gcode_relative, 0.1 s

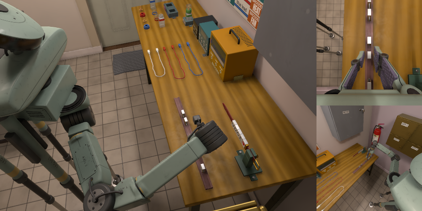R 683 -28 905, -14 45 -88, 95 30 0, 25. Base. Camera 657 -500 1662, -14 65 -75, 99 11 -9

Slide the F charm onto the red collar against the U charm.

G91 G1 X-0.1 Y0.0 Z-6.6
